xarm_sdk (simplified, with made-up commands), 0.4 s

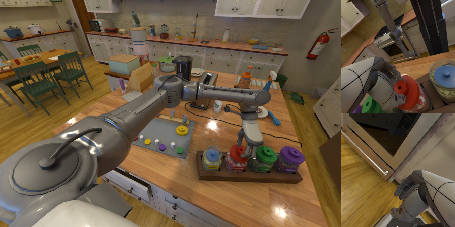R -20 -319 472, 0 1 -100, -93 -37 0, 30, tips 15 28 134, 25 74 135, 6 74 135, -11 74 131. L 599 -13 1086, 0 -1 -100, 75 66 -1, 30, tips 15 -27 134, 27 -74 135, 7 -73 135, -11 -47 60. Base. Head 35 40. Camera 124 48 1601, 62 44 -65, 57 -82 0
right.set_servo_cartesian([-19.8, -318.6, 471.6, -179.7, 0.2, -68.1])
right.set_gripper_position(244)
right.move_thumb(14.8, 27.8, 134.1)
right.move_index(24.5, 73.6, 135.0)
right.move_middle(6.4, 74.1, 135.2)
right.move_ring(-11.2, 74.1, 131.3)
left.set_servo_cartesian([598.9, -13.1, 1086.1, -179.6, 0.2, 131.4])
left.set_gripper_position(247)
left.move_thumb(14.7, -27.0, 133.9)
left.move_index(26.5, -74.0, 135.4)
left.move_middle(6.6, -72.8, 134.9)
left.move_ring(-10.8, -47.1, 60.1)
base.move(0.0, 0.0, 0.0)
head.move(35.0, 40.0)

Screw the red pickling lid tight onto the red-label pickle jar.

right.set_servo_cartesian([-19.6, -318.7, 471.6, -179.7, 0.2, -68.1])
right.set_gripper_position(243)
right.move_thumb(14.6, 27.6, 134.1)
right.move_index(24.7, 73.6, 134.6)
left.set_servo_cartesian([598.5, -13.4, 1084.8, -180.1, -0.2, 96.5])
left.set_gripper_position(126)
left.move_thumb(18.7, -67.1, 116.9)
left.move_index(23.0, -51.4, 128.2)
left.move_middle(5.8, -54.1, 127.6)
left.move_ring(-10.8, -46.5, 60.2)
